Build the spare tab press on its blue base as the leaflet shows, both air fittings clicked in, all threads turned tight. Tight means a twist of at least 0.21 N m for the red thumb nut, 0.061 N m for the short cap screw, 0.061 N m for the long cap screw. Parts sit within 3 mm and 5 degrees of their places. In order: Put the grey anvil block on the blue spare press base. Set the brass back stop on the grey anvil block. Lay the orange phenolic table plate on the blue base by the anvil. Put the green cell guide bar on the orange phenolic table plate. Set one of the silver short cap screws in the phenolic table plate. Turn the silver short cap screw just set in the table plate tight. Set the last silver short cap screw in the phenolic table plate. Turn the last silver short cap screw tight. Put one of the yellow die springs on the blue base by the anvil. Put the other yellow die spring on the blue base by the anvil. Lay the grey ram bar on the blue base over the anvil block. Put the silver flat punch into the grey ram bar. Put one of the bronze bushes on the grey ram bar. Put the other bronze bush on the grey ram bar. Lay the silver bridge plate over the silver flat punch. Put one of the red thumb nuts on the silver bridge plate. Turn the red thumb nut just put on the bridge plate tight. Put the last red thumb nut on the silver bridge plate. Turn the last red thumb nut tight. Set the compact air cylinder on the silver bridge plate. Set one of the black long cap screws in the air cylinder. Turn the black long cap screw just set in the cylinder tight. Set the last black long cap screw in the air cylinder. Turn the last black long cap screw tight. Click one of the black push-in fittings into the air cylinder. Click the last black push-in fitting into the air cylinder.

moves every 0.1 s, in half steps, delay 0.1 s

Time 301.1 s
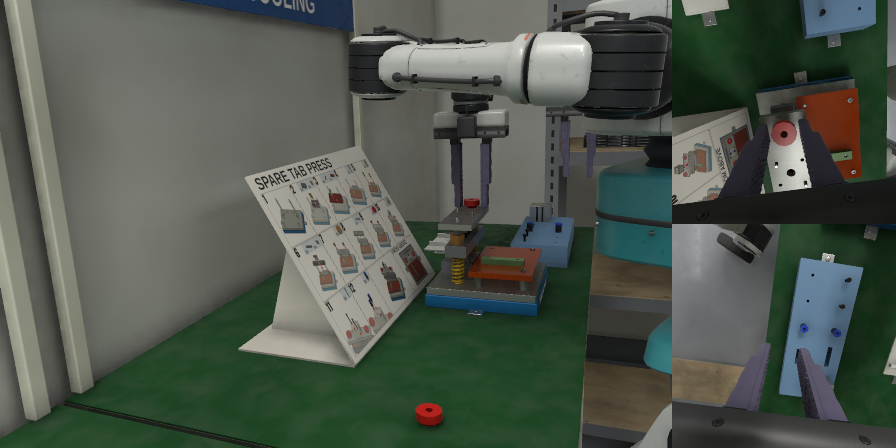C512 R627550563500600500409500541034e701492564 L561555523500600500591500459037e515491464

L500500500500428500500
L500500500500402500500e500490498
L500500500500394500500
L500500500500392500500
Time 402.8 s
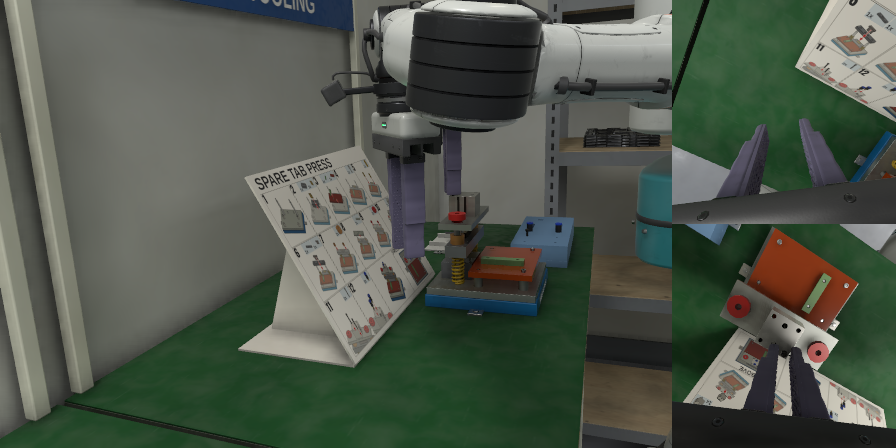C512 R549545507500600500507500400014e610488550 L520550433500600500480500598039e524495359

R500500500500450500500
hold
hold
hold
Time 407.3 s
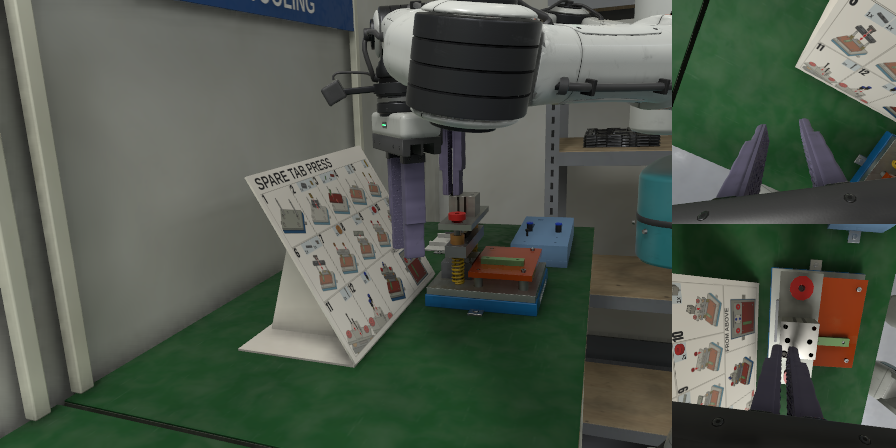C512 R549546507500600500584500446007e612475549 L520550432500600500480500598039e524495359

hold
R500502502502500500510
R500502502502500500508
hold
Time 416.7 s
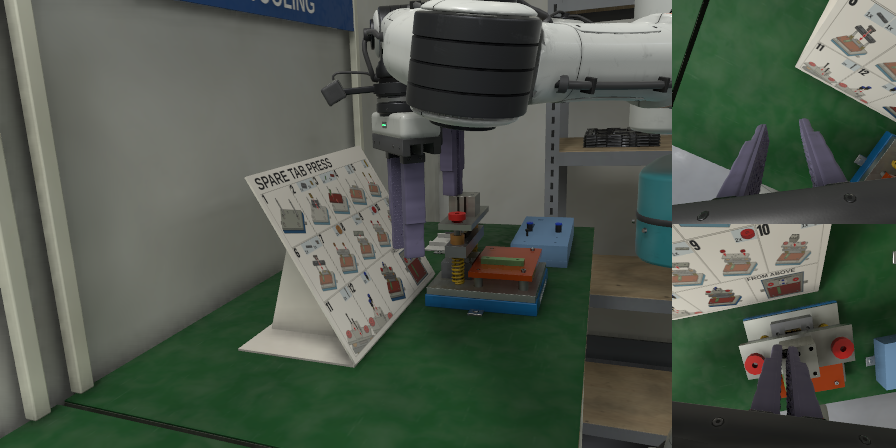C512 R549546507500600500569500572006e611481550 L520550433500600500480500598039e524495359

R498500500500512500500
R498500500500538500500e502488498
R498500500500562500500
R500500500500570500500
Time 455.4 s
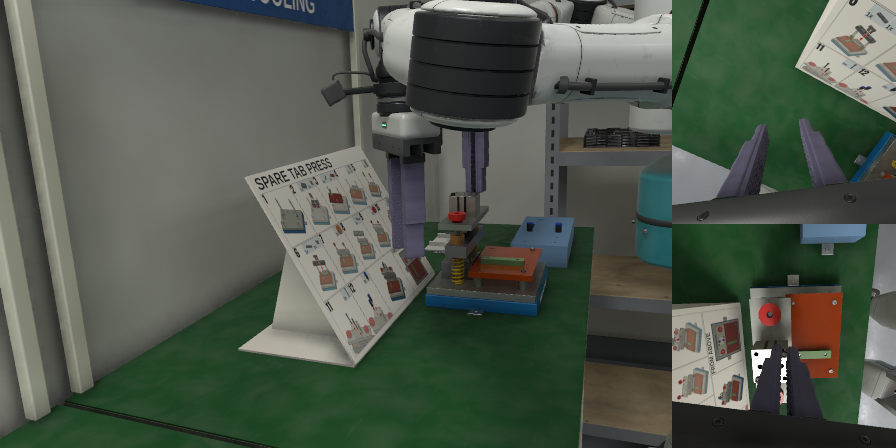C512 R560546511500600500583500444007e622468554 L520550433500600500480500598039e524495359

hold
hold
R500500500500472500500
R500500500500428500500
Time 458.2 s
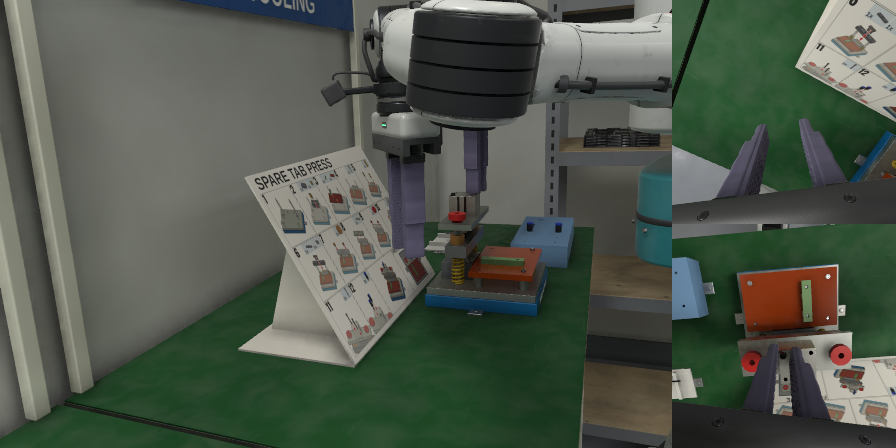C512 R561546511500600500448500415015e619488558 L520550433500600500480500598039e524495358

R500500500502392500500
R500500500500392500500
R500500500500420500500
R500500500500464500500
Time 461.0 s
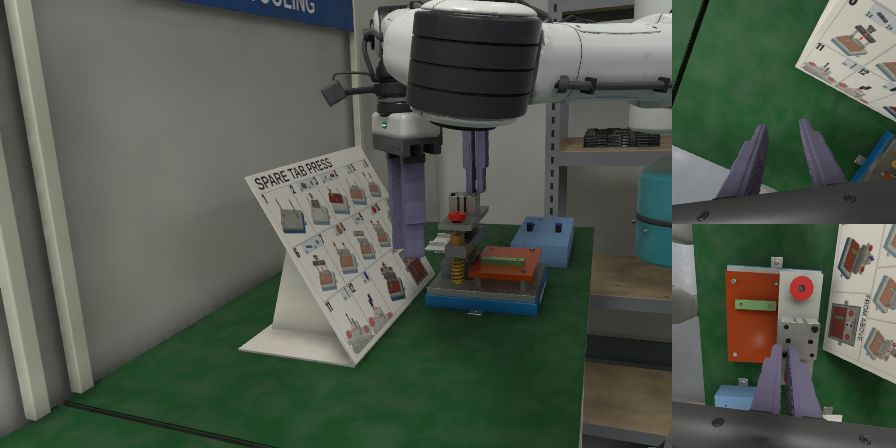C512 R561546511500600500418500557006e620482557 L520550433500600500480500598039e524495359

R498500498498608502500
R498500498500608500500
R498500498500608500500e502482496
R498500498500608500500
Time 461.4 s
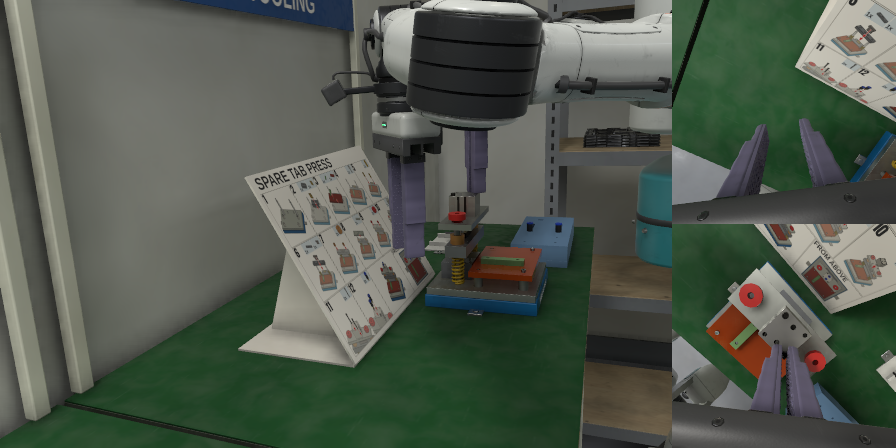C512 R561546511500600500486500599006e620480557 L520550433500600500480500598039e524495359

R498500498500608500500
R498500498500608502500
R498500498500608502500
R498500498500608500500
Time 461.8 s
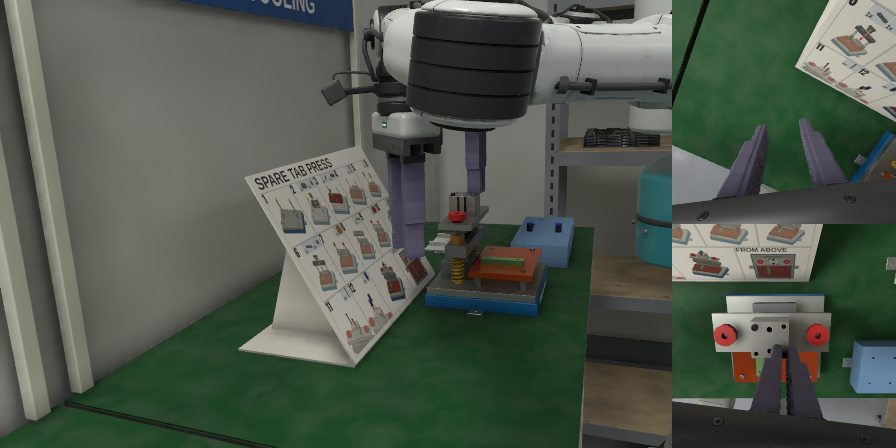C512 R561546511500600500562500578006e621477556 L520550433500600500480500598039e524495359

R498500498500608500500e501478494
R500500498500608500500
R500500498500608500500
R500500498500608500500
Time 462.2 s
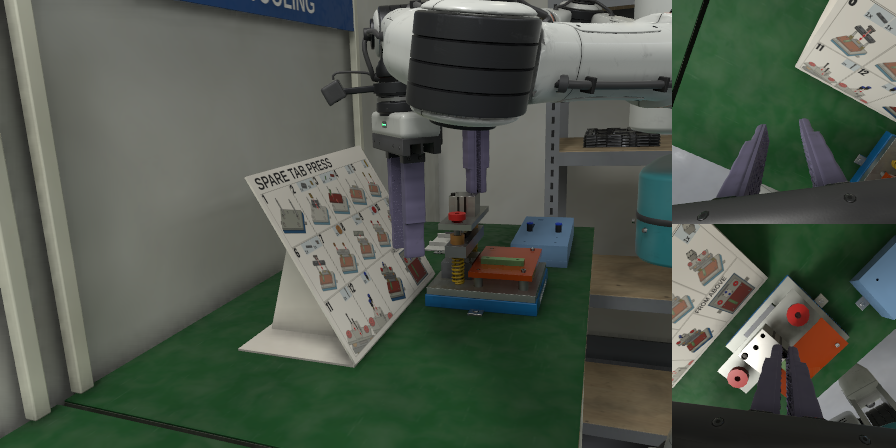C512 R561546511500600500600500508006e621472555 L520550433500600500480500598039e524495359

R500500498500598500500
R500500498500558500500
hold
R500500498500502500500
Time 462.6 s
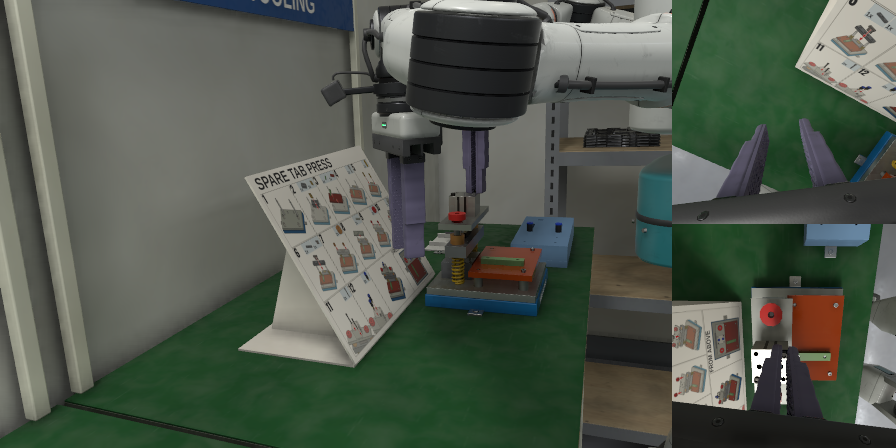C512 R561546511500600501584500445006e621470554 L520550433500600500480500598039e524495359

hold
hold
R500500498498500500510
R500500498498500500508
R500500498500498500500
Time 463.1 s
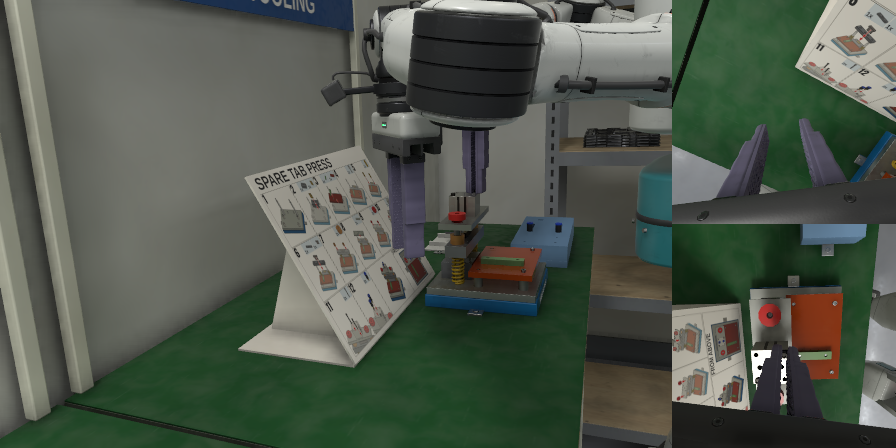C512 R560546511500600500582500443006e621469554 L520550433500600500480500598039e524495359

hold
hold
hold
R500500502500490500500
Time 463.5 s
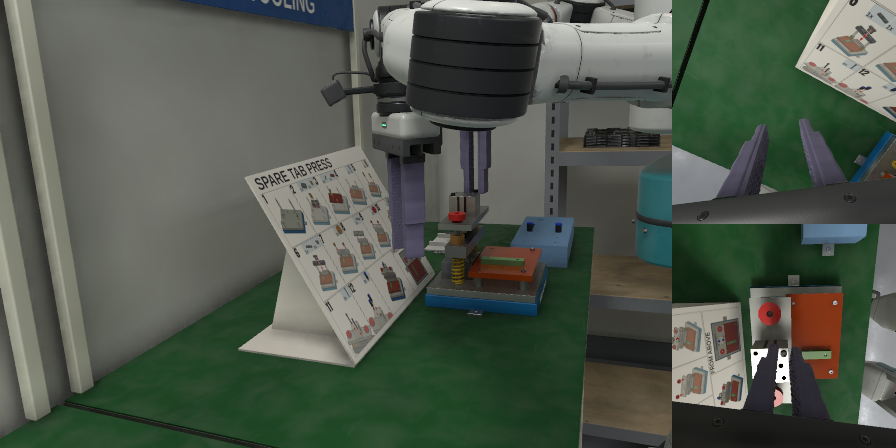C512 R560546511500600501583500444014e621469554 L520550433500600500480500598039e524495358

R500500502500450500500
R500500500498412500500
R500500500500394500500
R500500500500392500500
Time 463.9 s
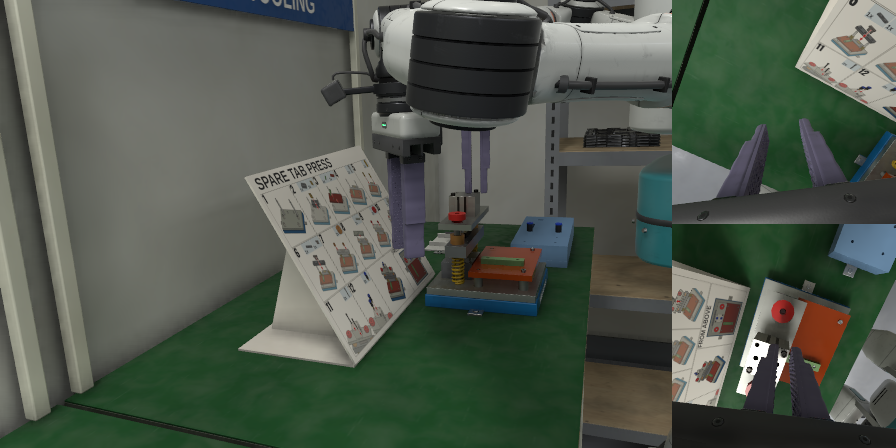C512 R560546511500600500599500486014e621472555 L520550433500600500480500598039e524495358

R500500500500392500500e498512502
R500500502500392500500
R500498500500392500500
R500500500500392498500
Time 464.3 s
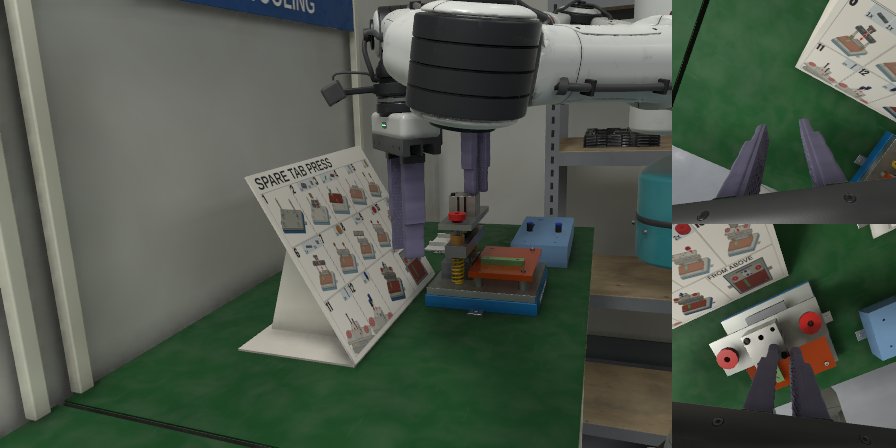C512 R561546511500600500577500563014e621475556 L520550433500600500480500598039e524495359

R500500500500392500500
R500502500500392500500
R500500500500392500500
R500500500500392498500
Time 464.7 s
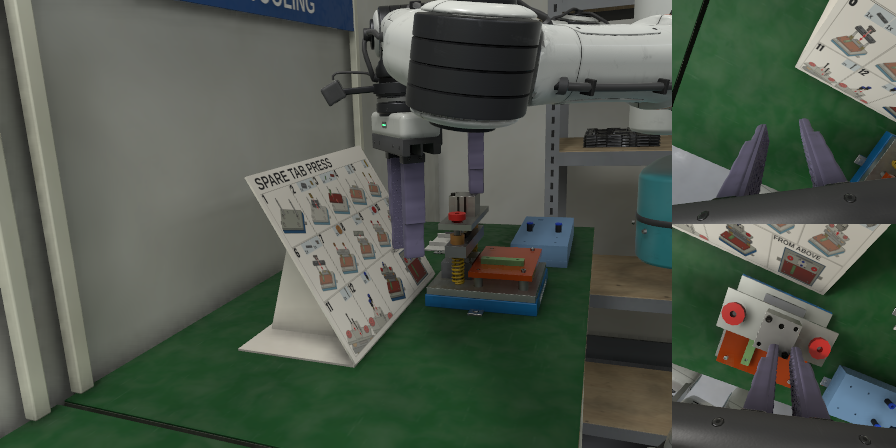C512 R561546511500600500507499600014e620479556 L520550433500600500480500598039e524495359

R500500500500392500500e498506500
R500500500500392500500
R500500500500392500500
R500500500500392498500
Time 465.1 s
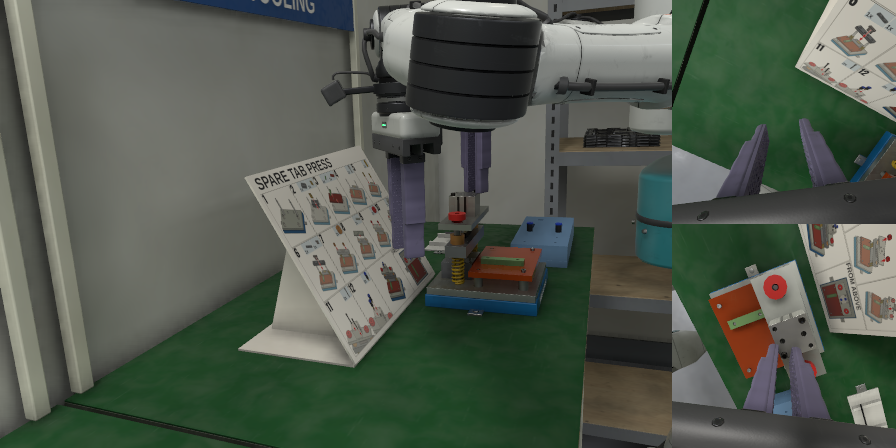C512 R561546511500600501432499573014e620481557 L520550433500600500480500598039e524495359

R500500500500392498500
R500500500500392500500
R500500500500390500500
R500500500500392500500
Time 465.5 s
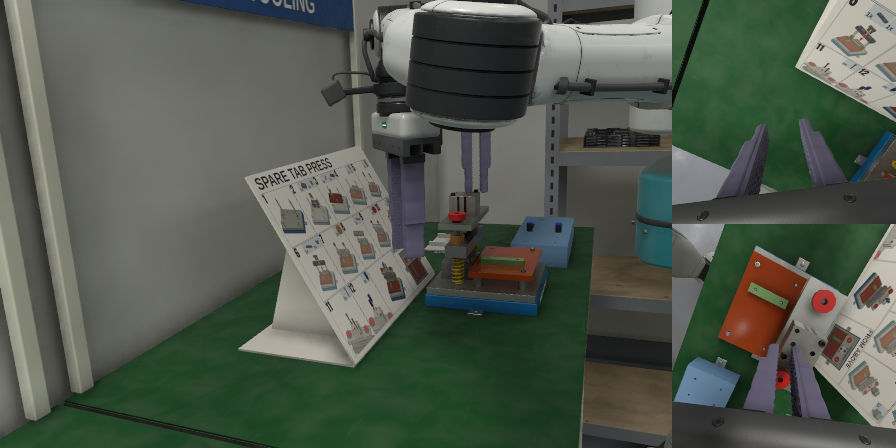C512 R561546511500600501400500500014e619484557 L520550433500600500480500598039e524495359

R500502498500392498500e498506500
R500502500500392498500
R500500500500392500500
R500500500500392500500
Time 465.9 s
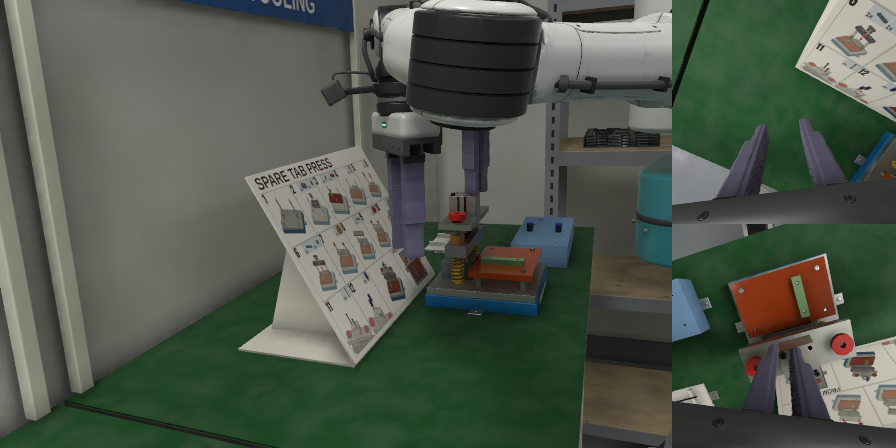C512 R560546511500600501432500427014e619486557 L520550433500600500480500598039e524495359

R500500500500392500500
R500500500500392500500
R500500500500392500500
R500500500500402500500
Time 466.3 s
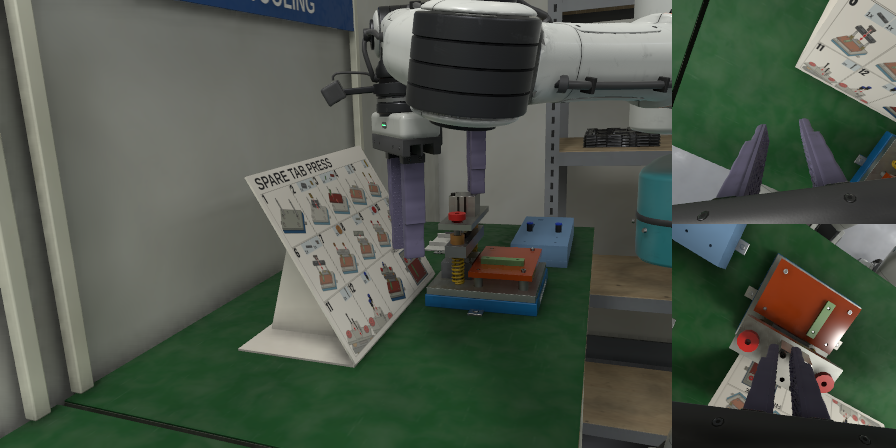C512 R560546511499600500507500400014e619489558 L520550433500600500480500598039e524495358

R500500500500442500500
R500500500500480500500
hold
hold
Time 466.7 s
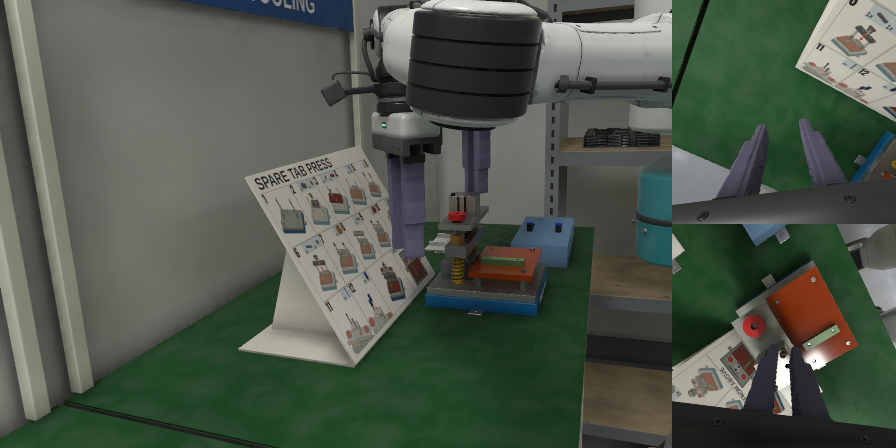C512 R561546511500600500543500410014e619490558 L520550433500600500480500598039e524495358

R500500500500502500485
hold
hold
hold
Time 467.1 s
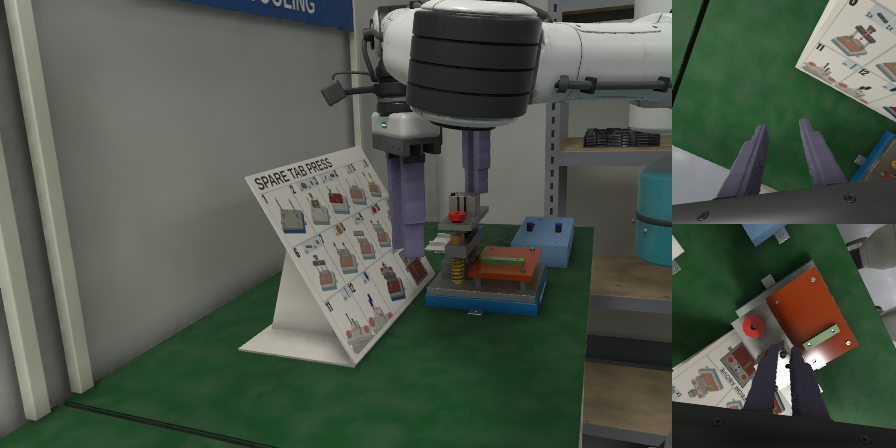C512 R560546511500600500542500409007e619490558 L520550433500600500480500598039e524495358

hold
hold
R500500498500510500500
R500500498500548500500e502488500
R500500498500588500500
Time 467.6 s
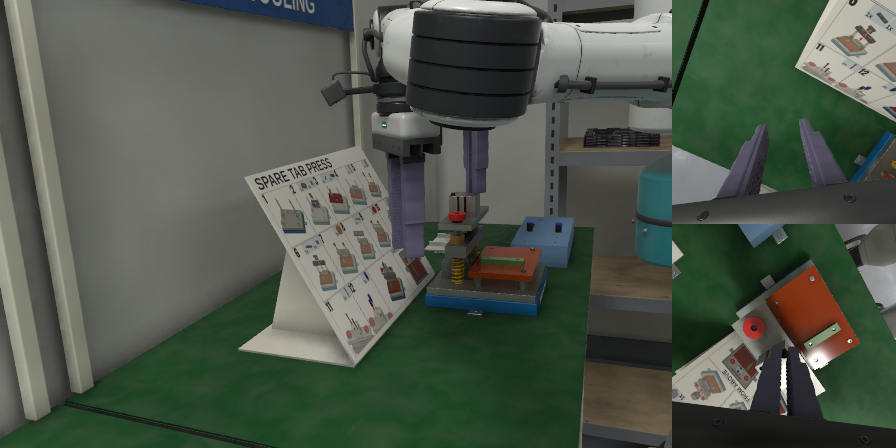C512 R560546511500600500535500406007e619490558 L520550433500600500480500598039e524495359

R500500498500604500500
R500500498498606500500
R500500498498606500500
R500498498498606498500
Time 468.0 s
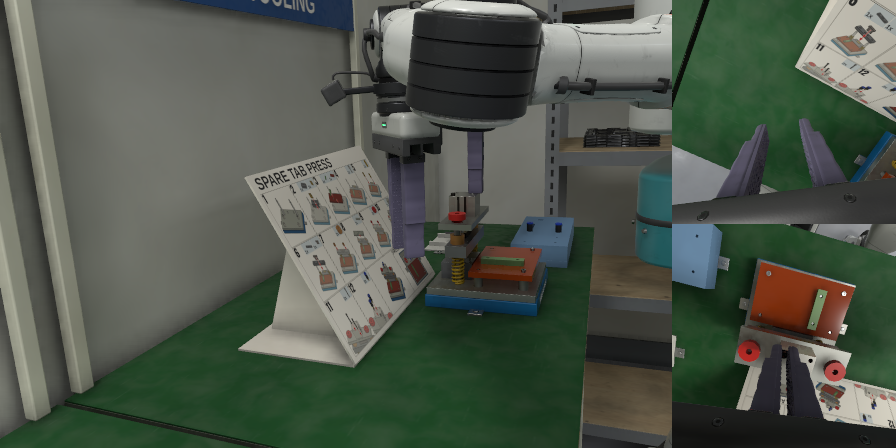C512 R560546511499600500459500409007e619488558 L520550433500600500480500598039e524495359

R500498498498608498500
R500498498500608500500
R500498498500606500500e504482500
R500498498500606500500
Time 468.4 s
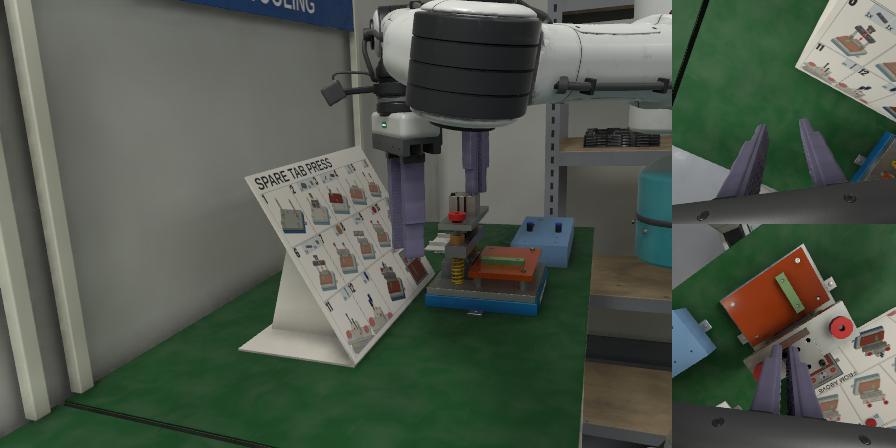C512 R561546512500600500406500467007e619486558 L520550433500600500480500598039e524495359

R500498498500608500500
R498498498500608500500
R498498498500606500500
R498498498500606500500
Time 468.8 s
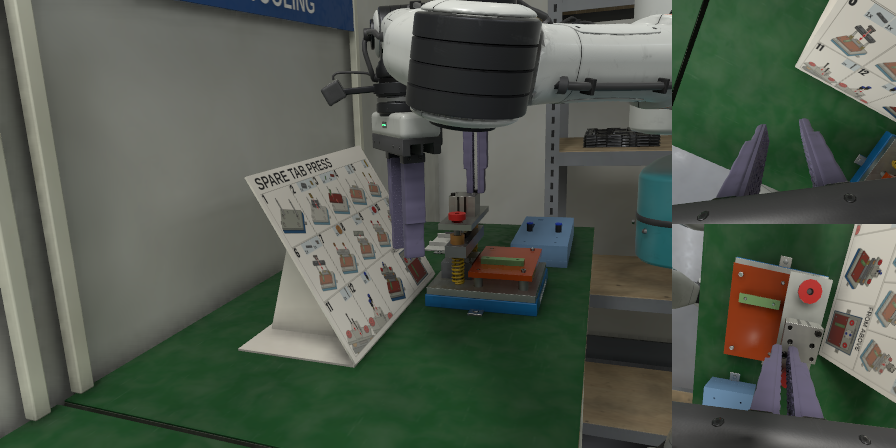C512 R561546511500600500411500545007e620483557 L520550433500600500480500598039e524495359

R498498498500608500500
R498498498500608500500
R498498498500608500500e504480498
R498498498500608502500
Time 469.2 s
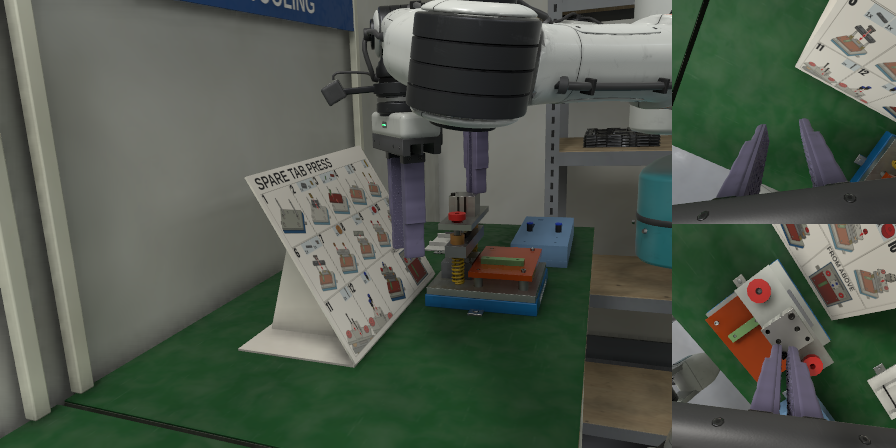C512 R561546511500600500471500596007e620481557 L520550433500600500480500598039e524495359

R498498498500608502500
R498498498498606500500
R496498498498606500500
R496498500500608500500
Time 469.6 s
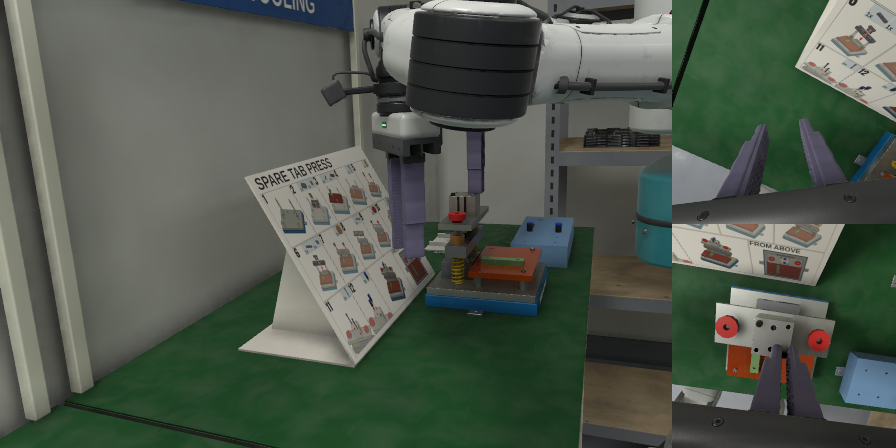C512 R561546511500600500549500587007e621478556 L520550433500600500480500598039e524495359

R498498498500608500500
R500498498500608500500
R498498498500608502500e503478494
R498498498500608500500
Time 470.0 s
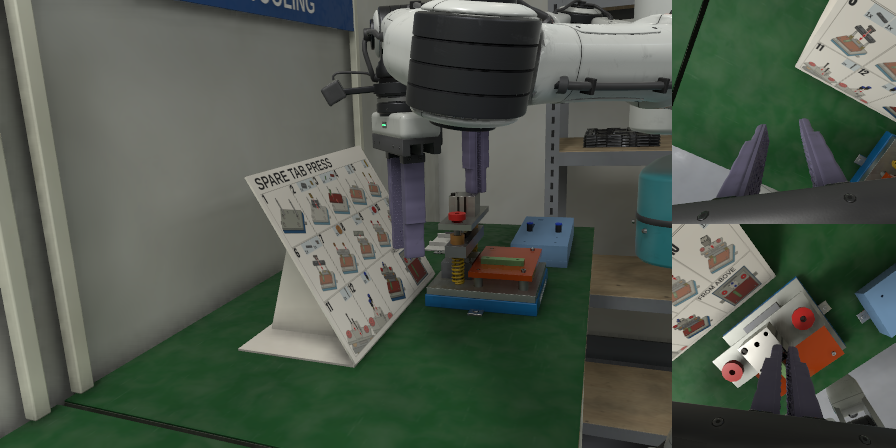C512 R561546512500600500597500524006e621475556 L520550433500600500480500598039e524495359

R498498498500608500500
R498498500500598500500
R498498500500558502500
R498498502500520500500
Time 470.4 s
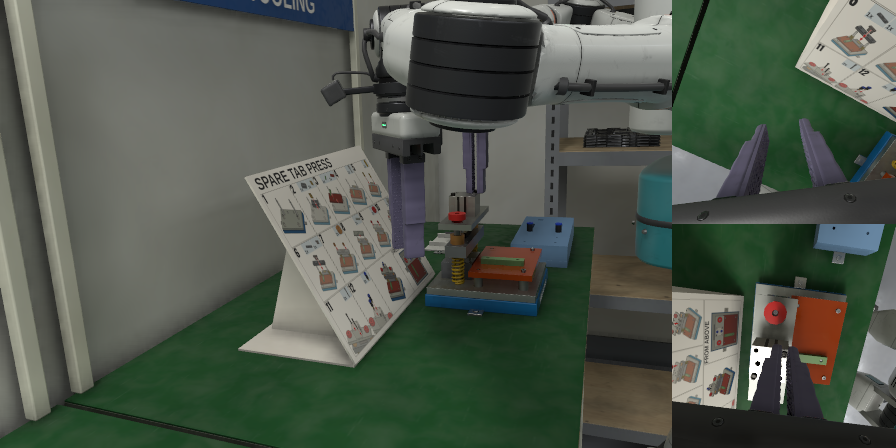C512 R560546511500600500588500453007e621471554 L520550433500600500480500598039e524495359

hold
hold
R498498502500498502511
hold
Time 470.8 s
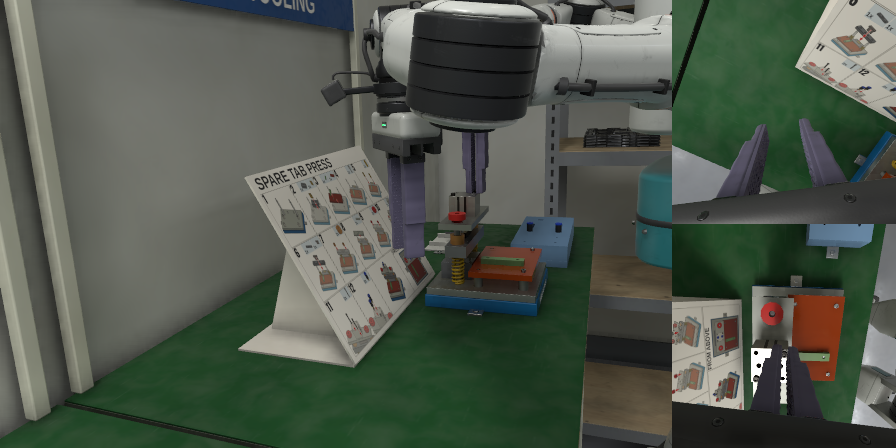C512 R560546511500600500586500449007e621470554 L520550433500600500480500598039e524495359

hold
R498498502502500500500
R500498500
R502490500
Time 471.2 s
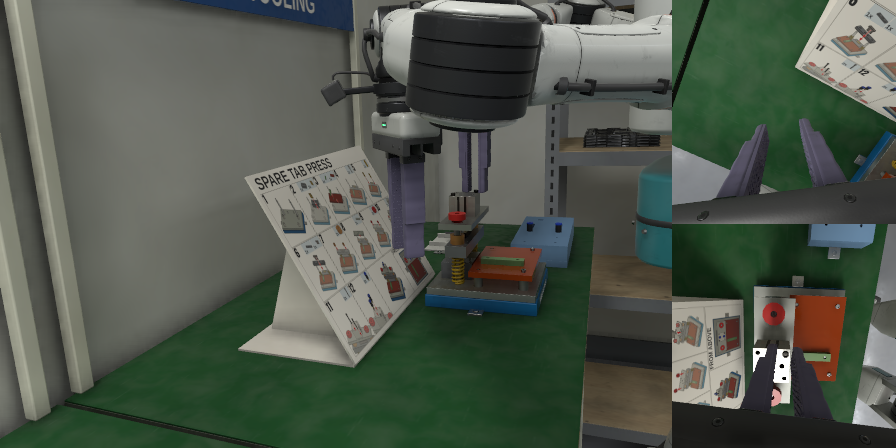C512 R560546511500600500586500450018e621470554 L520550433500600500480500598039e524495359

R502482500
R500476500
R498478500
R500488500
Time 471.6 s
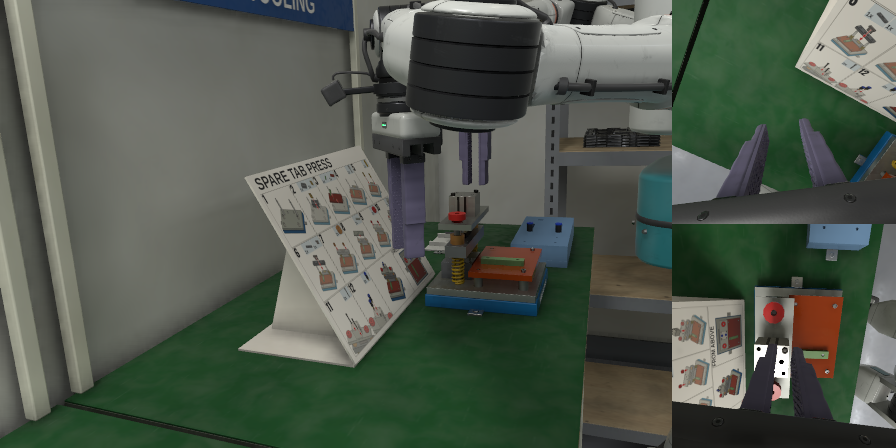C512 R560542511500600500586500450018e622469554 L520550433500600500480500598039e524495359

hold
hold
R502500502500500500512
R510502513
R519504528500498500500
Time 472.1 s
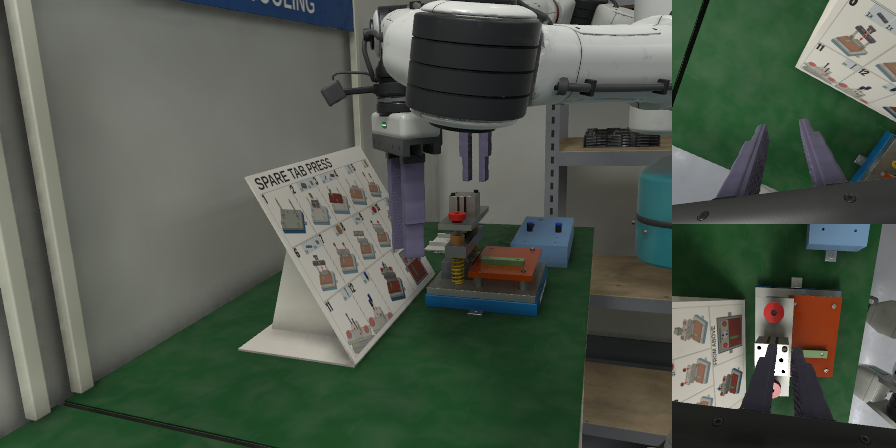C512 R561541512500600500586500450018e622468554 L520550433500600500480500598039e524495359

R536514548
R550524566500496500500
R559534575
R562540579500496498500e579524539
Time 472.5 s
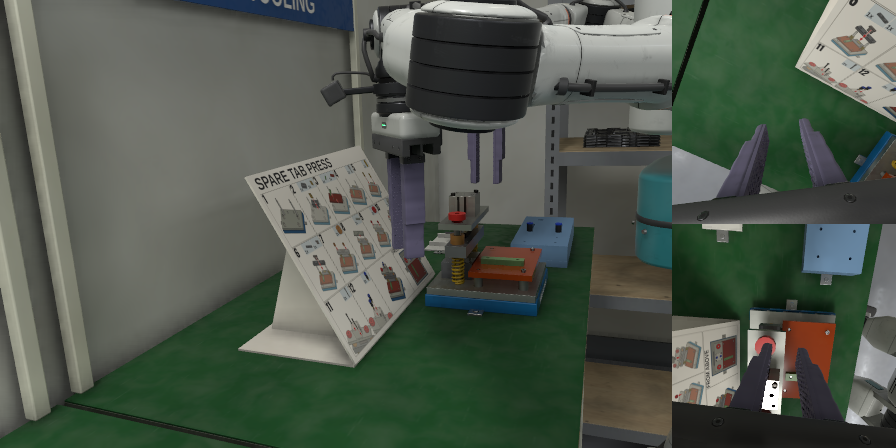C512 R569545524499600500588501452030e632471560 L520550433500600500480500598039e524495359

R560544579500496498500e578526533
R560544579500496500500e582530528
R562544579500496500500e581534522
R560544579500496500500e576532515
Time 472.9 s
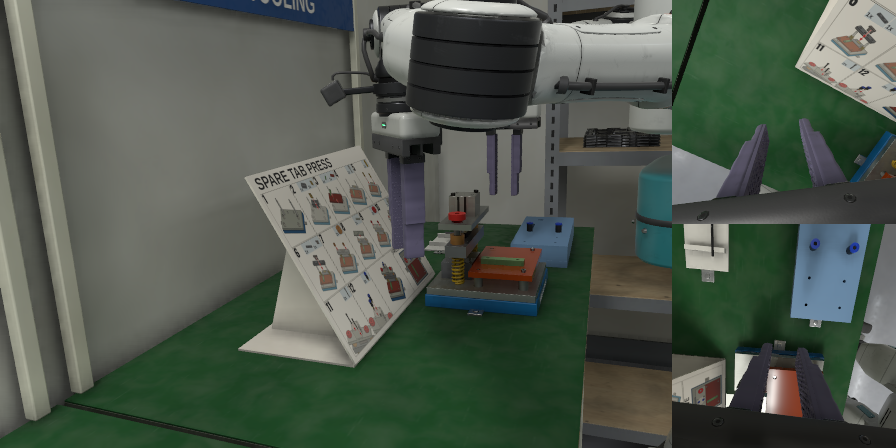C512 R583554541499600500589500454030e650477568 L520550433500600500480500598039e524495358

R560544579500496498500
R560544579502496498500
R557542576502496500500
R555538570
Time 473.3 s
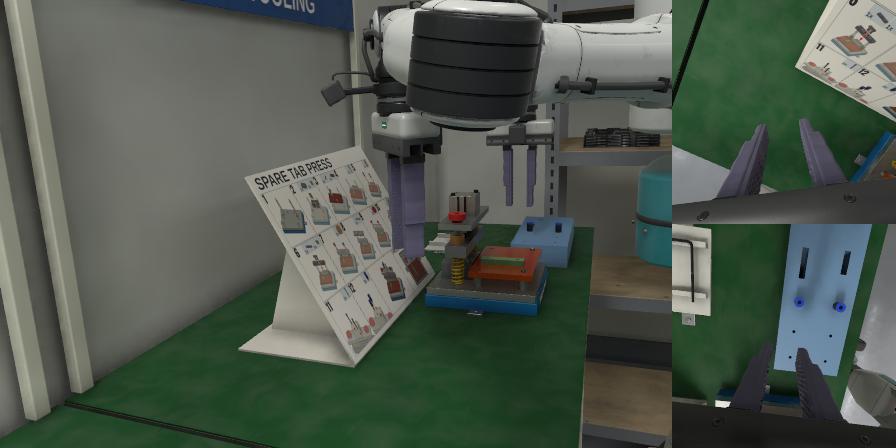C512 R596564559500600499590500457030e667484571 L520550433500600500480500598039e524495358

R541530554500498500500
R524518533
R512508517502498498500
hold
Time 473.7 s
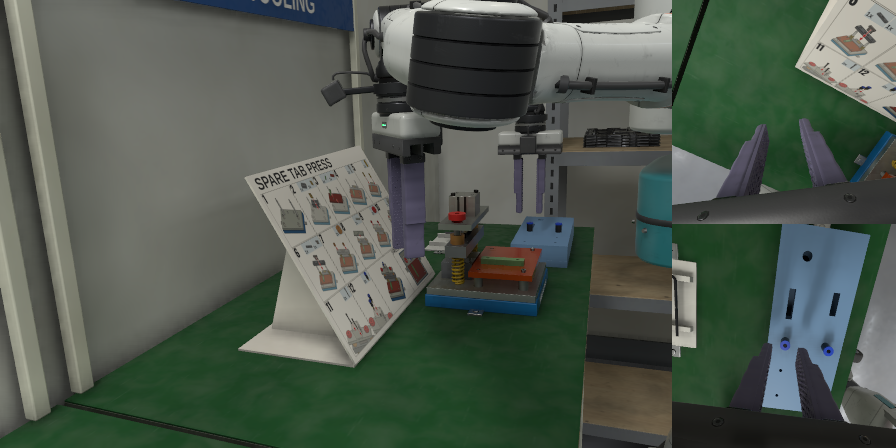C512 R603570569500600499591500459030e677489570 L520550433500600500480500598039e524495358

hold
hold
R500510500
R500520500
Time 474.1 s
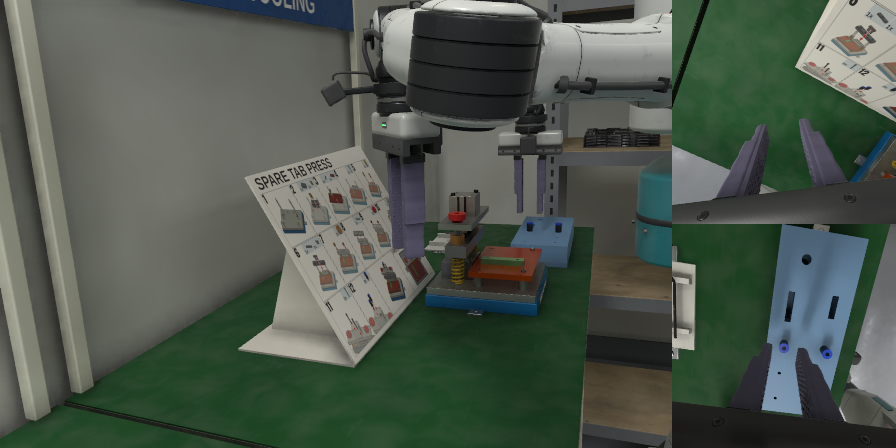C512 R604570569500600500591500459030e677489570 L520550433500600500480500598039e524495359

R500530502500502502500
R500534502
R500528500
R500518500
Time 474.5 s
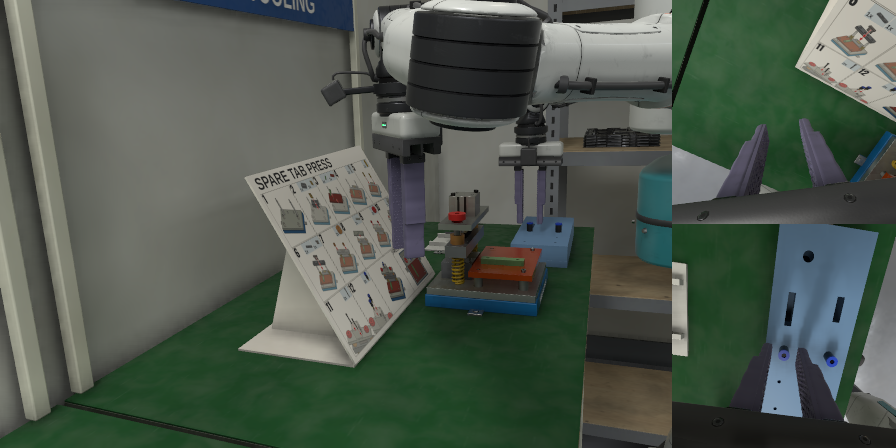C512 R604576569500600500591500458030e677491570 L520550433500600500480500598039e524495359

R500510500
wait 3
R500500500500500500470
hold
hold
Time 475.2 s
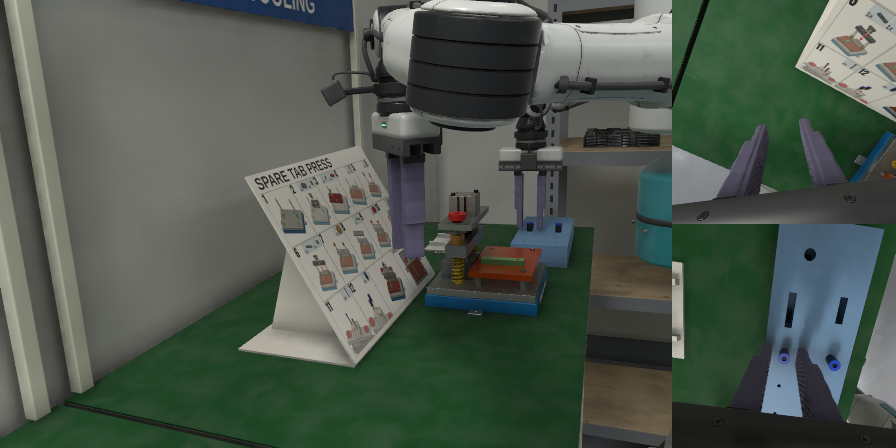C512 R604578569500600500591500458030e677492571 L520550433500600500480500598039e524495359

hold
hold
hold
R500492500e500492500
R500482500e498486498
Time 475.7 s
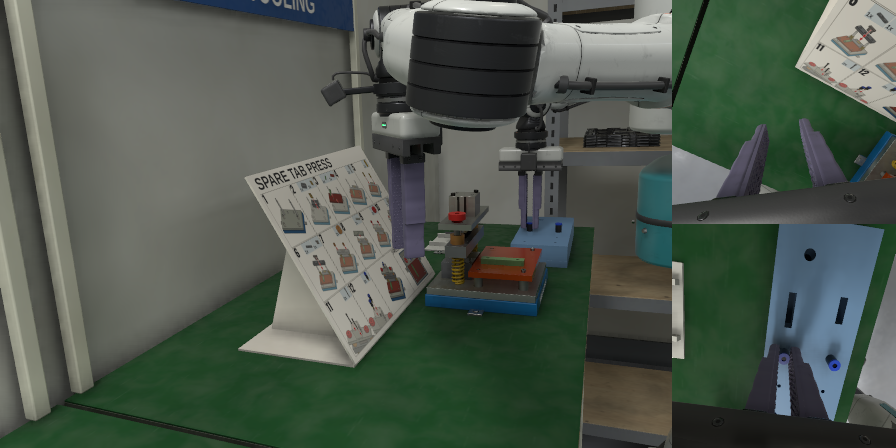C512 R604578569500600500591500458012e677492571 L520550433500600500480500598039e524495359

R497466494500496500500e500486498
R490448487500490500500
R476436471500478500500
R460440448500462498500
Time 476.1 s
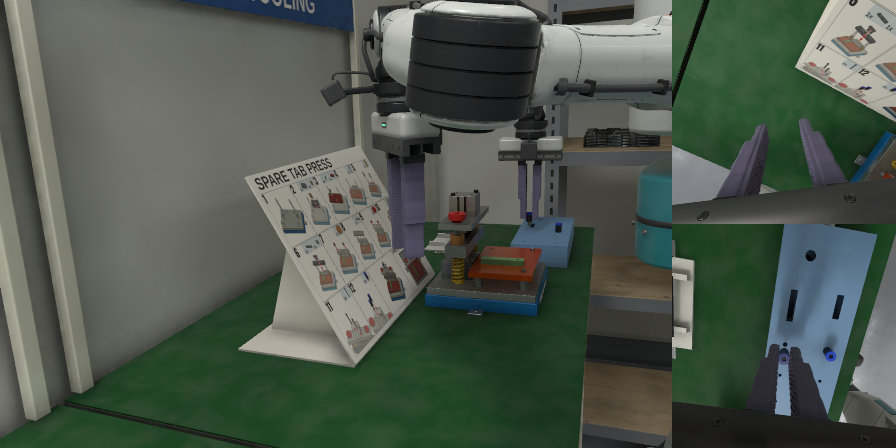C512 R603571568499600500592501462012e677489570 L520550433500600500480500598039e524495359

R445442430500448498500
R440446419500440500500
R437446413500436500500e423462495
R435448413498436500500e416460488
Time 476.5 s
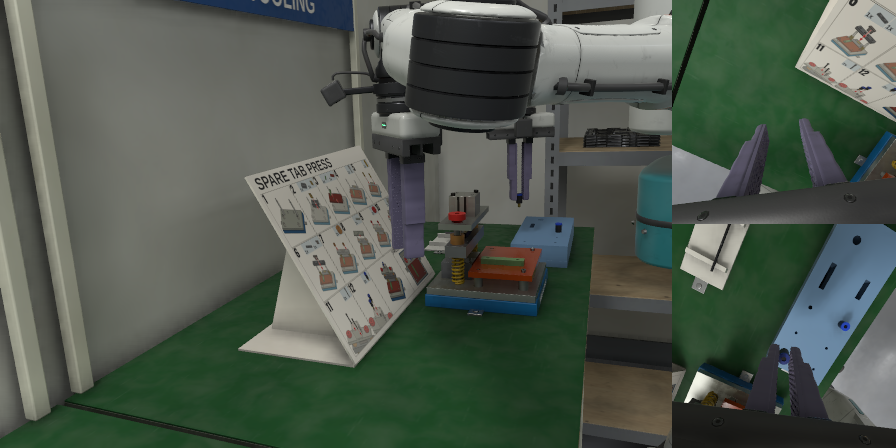C512 R592558554500600500600500497012e665483571 L520550433500600500480500598039e524495359

R433448415498438500500
R435448415498438500500
R435448413498436502500
R435448413500436502500
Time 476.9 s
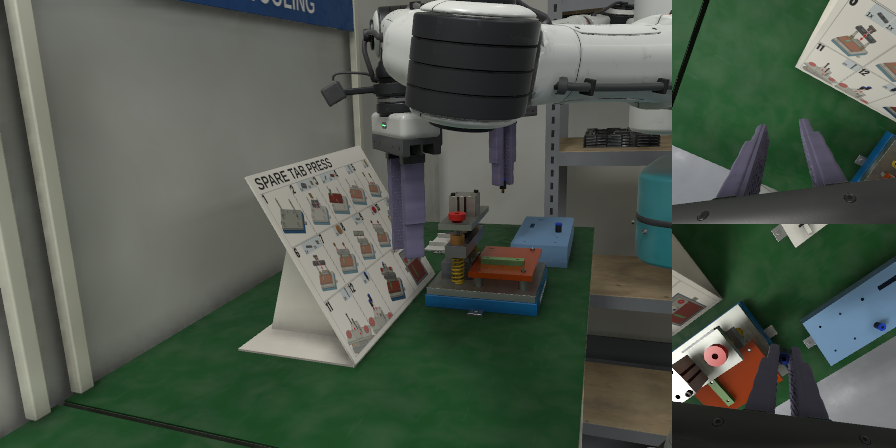C512 R578546535500600500590499544012e646475567 L520550433500600500480500598039e524495359

R435456415500438500500
R436468417498438500500
R445488428498446502500
R459508446498460502500
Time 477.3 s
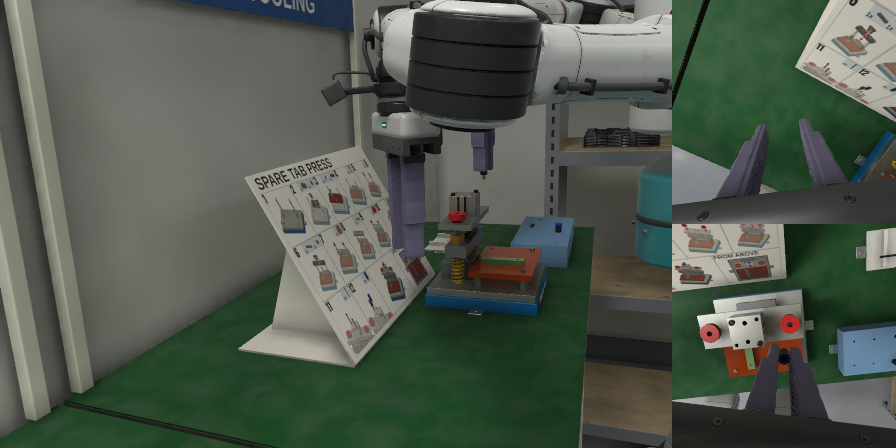C512 R564537516501600500559500581012e626470557 L520550432500600500480500598039e524495359

R474518467498476502500
R488518487
R498514498500498500500
R500506502500500500500
